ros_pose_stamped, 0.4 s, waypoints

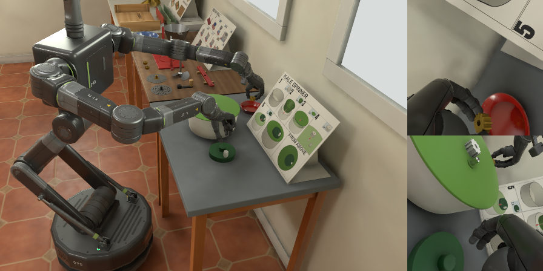R 600 38 890, 33 -9 -94, 26 96 0, 46, tips 15 16 124, 24 77 126, 6 77 125, -10 40 66, -22 39 60. L 661 434 879, -13 25 -96, -95 -30 5, 23, tips 16 -27 125, 23 -66 126, 6 -64 126, -10 -42 57, -22 -42 52. Base. Camera 771 -1119 1709, -18 80 -58, 97 25 5
right_pose: {position: {x: 0.6001, y: 0.0382, z: 0.8899}, orientation: {x: 0.131, y: 0.976, z: -0.023, w: 0.172}}
right_gripper: {position: 0.0461}
right_thumb: {thumb_x: 0.0150, thumb_y: 0.0161, thumb_z: 0.1241}
right_index: {index_x: 0.0241, index_y: 0.0774, index_z: 0.1257}
right_middle: {middle_x: 0.0062, middle_y: 0.0770, middle_z: 0.1255}
right_ring: {ring_x: -0.0100, ring_y: 0.0403, ring_z: 0.0659}
right_little: {little_x: -0.0215, little_y: 0.0388, little_z: 0.0598}
left_pose: {position: {x: 0.6613, y: 0.4341, z: 0.8788}, orientation: {x: -0.795, y: 0.590, z: 0.126, w: 0.063}}
left_gripper: {position: 0.0225}
left_thumb: {thumb_x: 0.0159, thumb_y: -0.0272, thumb_z: 0.1247}
left_index: {index_x: 0.0232, index_y: -0.0657, index_z: 0.1258}
left_middle: {middle_x: 0.0061, middle_y: -0.0638, middle_z: 0.1257}
left_ring: {ring_x: -0.0103, ring_y: -0.0421, ring_z: 0.0572}
left_little: {little_x: -0.0218, little_y: -0.0415, little_z: 0.0521}
base: {forward: 0.0000, left: 0.0000, turn_left: 0.000}

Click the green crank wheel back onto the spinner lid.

right_pose: {position: {x: 0.5994, y: 0.0374, z: 0.8625}, orientation: {x: 0.131, y: 0.976, z: -0.022, w: 0.172}}
right_gripper: {position: 0.0468}
right_thumb: {thumb_x: 0.0150, thumb_y: 0.0158, thumb_z: 0.1245}
right_index: {index_x: 0.0241, index_y: 0.0771, index_z: 0.1257}
right_middle: {middle_x: 0.0062, middle_y: 0.0771, middle_z: 0.1255}
right_ring: {ring_x: -0.0100, ring_y: 0.0401, ring_z: 0.0658}
right_little: {little_x: -0.0213, little_y: 0.0386, little_z: 0.0592}
left_pose: {position: {x: 0.6613, y: 0.4341, z: 0.8787}, orientation: {x: -0.795, y: 0.590, z: 0.126, w: 0.063}}
left_gripper: {position: 0.0075}
left_thumb: {thumb_x: 0.0160, thumb_y: -0.0361, thumb_z: 0.1227}
left_index: {index_x: 0.0227, index_y: -0.0597, index_z: 0.1237}
left_middle: {middle_x: 0.0061, middle_y: -0.0604, middle_z: 0.1246}
left_ring: {ring_x: -0.0104, ring_y: -0.0423, ring_z: 0.0569}
left_little: {little_x: -0.0215, little_y: -0.0415, little_z: 0.0521}
